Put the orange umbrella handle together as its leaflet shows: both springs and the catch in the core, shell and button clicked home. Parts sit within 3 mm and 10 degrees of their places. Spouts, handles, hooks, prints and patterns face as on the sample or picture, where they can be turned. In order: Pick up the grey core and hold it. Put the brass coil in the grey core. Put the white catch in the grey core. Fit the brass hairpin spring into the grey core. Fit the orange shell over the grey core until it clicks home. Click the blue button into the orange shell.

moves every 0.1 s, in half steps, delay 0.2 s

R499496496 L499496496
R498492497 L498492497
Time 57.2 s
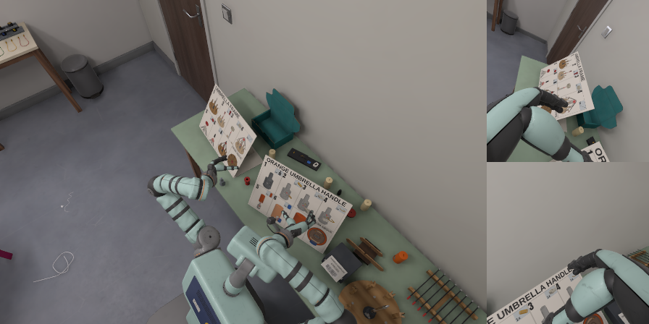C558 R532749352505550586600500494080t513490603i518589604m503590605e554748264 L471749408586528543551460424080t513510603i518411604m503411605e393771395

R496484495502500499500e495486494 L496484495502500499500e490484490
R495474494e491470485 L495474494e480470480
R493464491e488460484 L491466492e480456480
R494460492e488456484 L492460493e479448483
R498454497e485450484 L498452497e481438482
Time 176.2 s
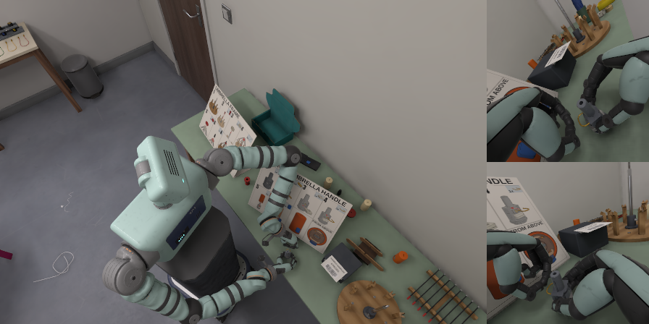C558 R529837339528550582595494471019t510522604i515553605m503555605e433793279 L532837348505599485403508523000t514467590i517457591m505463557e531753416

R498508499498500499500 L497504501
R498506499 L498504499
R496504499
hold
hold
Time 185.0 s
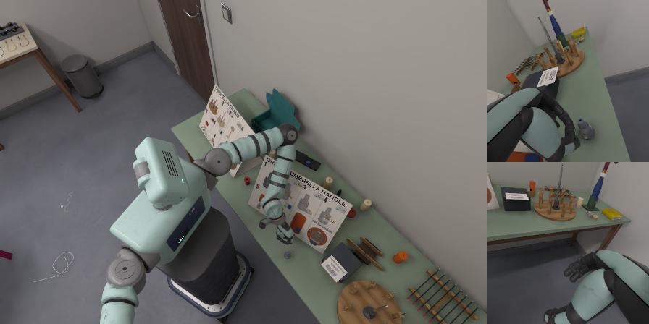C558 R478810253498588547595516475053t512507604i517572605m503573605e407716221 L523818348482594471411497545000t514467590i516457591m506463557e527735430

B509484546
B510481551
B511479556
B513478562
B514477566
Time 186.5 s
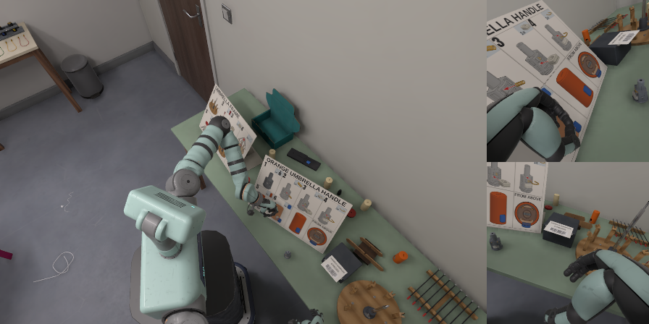C558 R540810277466588534588516546053t512507604i517572605m503573605e510716207 L510818379506594467404497473000t514467590i516457591m506463557e457735442

B517472579
B516473577
B515474573
B514475569
B513477566
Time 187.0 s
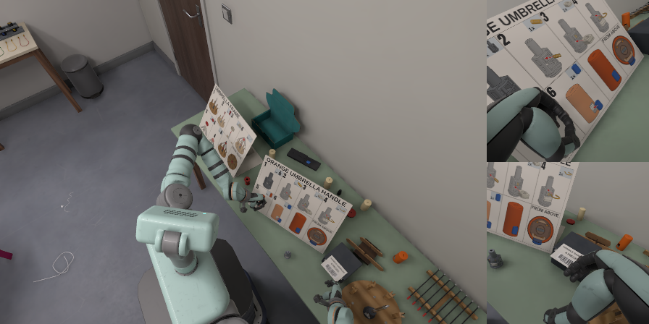C558 R559811300458588522569516570053t512507604i517572605m503573605e551716224 L499818388516594470417497445000t514467590i516457591m506463557e429735432

B513478562
B512480557
B510482552
B509484546
B508485540
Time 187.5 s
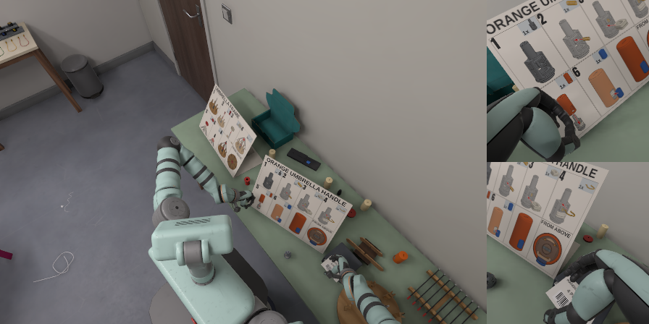C558 R567810322454588511550516585053t512507604i517572605m503573605e579716247 L488818392523594475433497426000t514467590i516457591m506463557e409735418

B506488534
B505490527
B504492520
B503495514
B501498507
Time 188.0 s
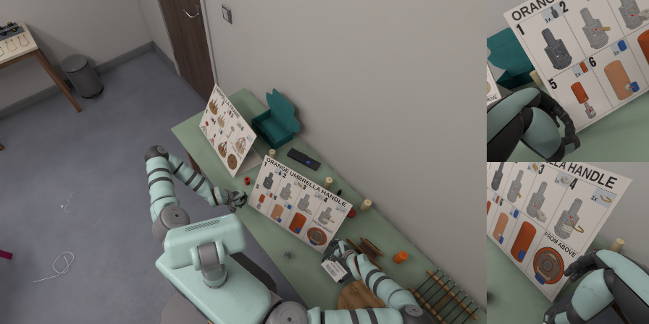C558 R570811336452588504537516592053t512507604i517572605m503573605e592716262 L481818393526594479445497417000t514467590i516457591m506463557e400735407

hold
hold
hold
hold
hold
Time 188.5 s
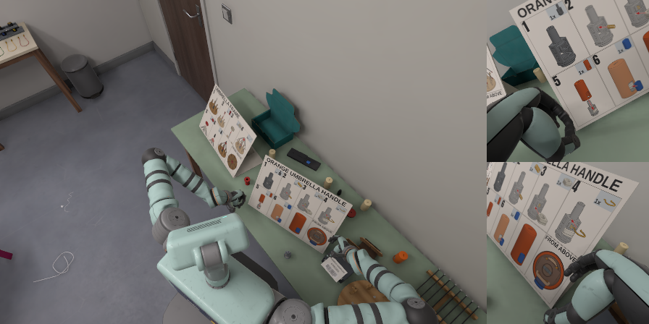C558 R570810338452588502534516592053t512507604i517572605m503573605e594716265 L480818393527594480447497415000t514467590i516457591m506463557e398735405

E497500
E484501
E461501
E432502
E402502
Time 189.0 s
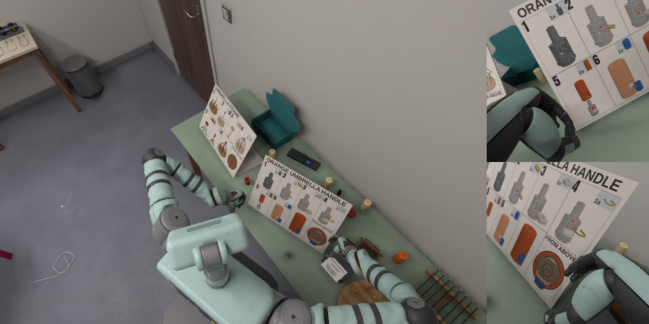C558 R570810338452588502534516592053t512507604i517572605m503573605e594716266 L480819393527594479447497415000t514467590i516457591m506463557e398735405

E377502
E357503
E345503
E341503
E345503
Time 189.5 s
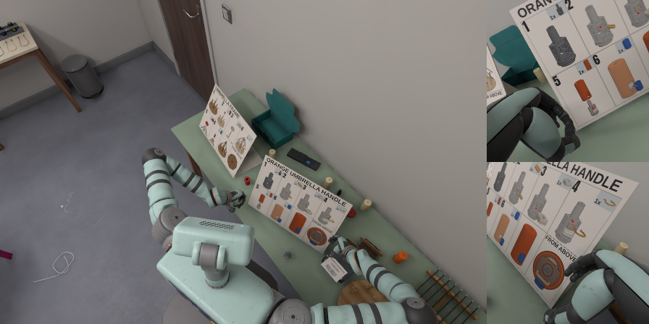C558 R570810338452588502535516592053t512507604i517572605m503573605e594716266 L480819393527594479447497415000t514467590i516457591m506463557e398735405

E357503
E376502
E402502
E433501
hold
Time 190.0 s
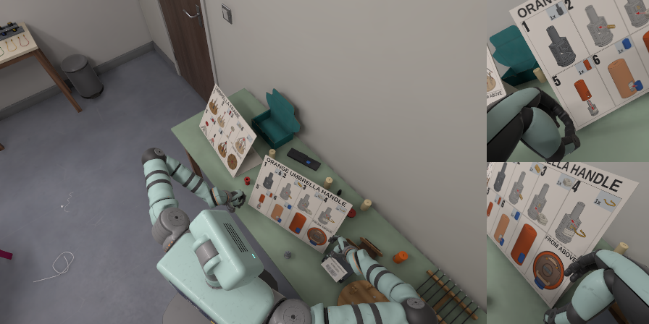C558 R570810338452588502534516592053t512507604i517572605m503573605e594716266 L480819393527594479447497415000t514467590i516457591m506463557e398735405

hold
hold
hold
hold
hold
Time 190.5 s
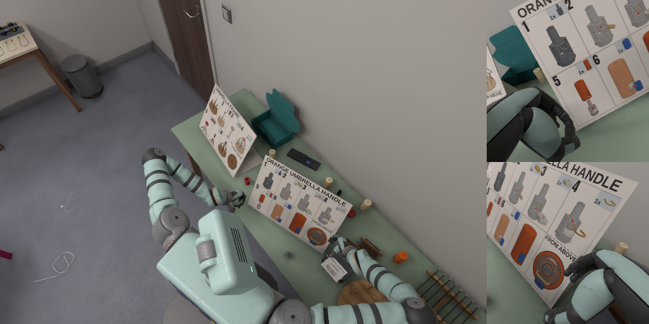C558 R570810338452588502534516592053t512507604i517572605m503573605e594716266 L480819393527594479447497415000t514467590i516457591m506463557e398735405

hold
R513498497499502496500
R532498496496504491500
R557500497495506482500
R578502496492508475500
R590502496491508473500
R597502495489510470500
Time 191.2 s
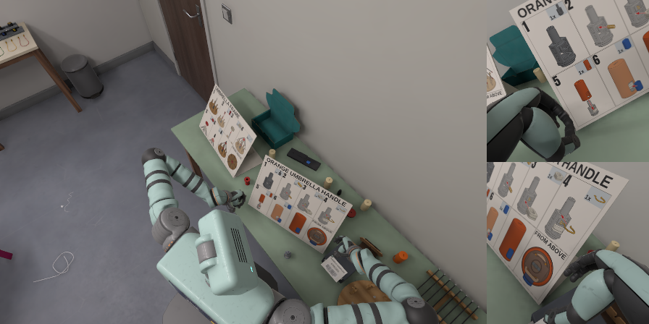C558 R578811338459591501538516591053t512507604i517572605m503573605e594715266 L480819393527594480447497415000t514467590i516457591m506463557e398735405

R599502494489512470500
R601502496490510468500
R601502496490510468500e504516509
R601504496491510471500
R601504494491510471500
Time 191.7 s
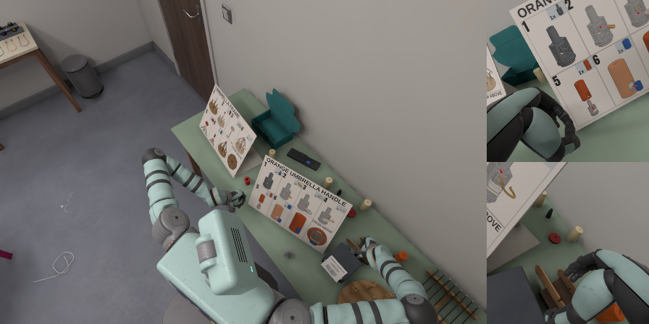C558 R605813337485599495550512586053t512507604i517572605m503573605e594714268 L480819393527594480447497415000t514467590i516457591m506463557e398735405

R601504496491508471500
R594504497493508473500
R588502497494508478500e501536525
R576502496495506482500
R559502495496504484500
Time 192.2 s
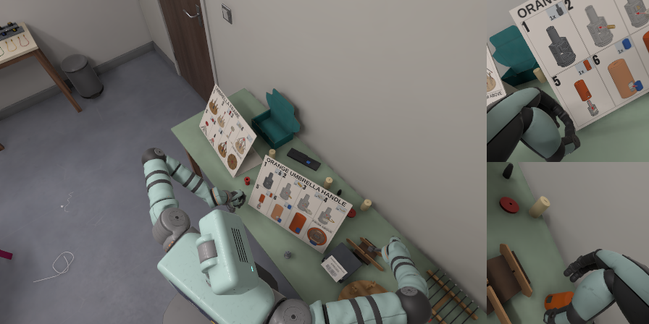C558 R634815336510599487559504580053t512507604i517572605m503573605e594719273 L480818393527594480447497415000t514467590i516457591m506463557e398735405

R540502498497502489500
R525500499498502493500
hold
R500498500501500498500
hold
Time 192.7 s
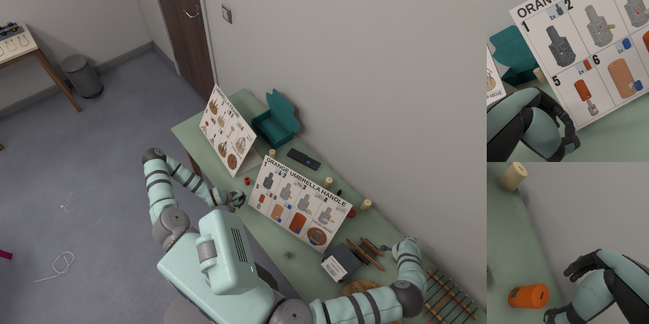C558 R650816335521596482563501578053t512507604i517572605m503573605e594725278 L480819393527594479447497415000t514467590i516457591m506463557e398735405

hold
R496512499
R494528500
R494538500
R496540499
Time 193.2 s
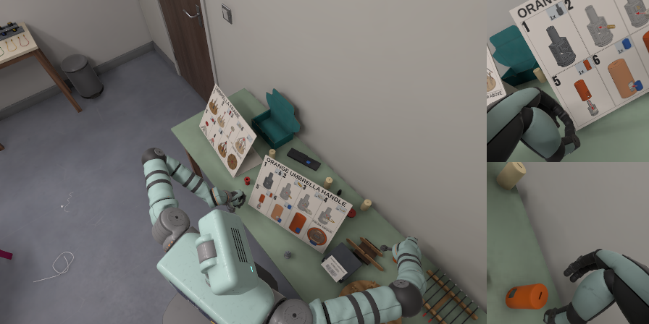C558 R650817335521596483563500578053t512507604i517572605m503573605e594726279 L480818393527594480447497415000t514467590i516457591m506463557e398735405

R499536496
R504528495
R504522495
R502516494
R499506498
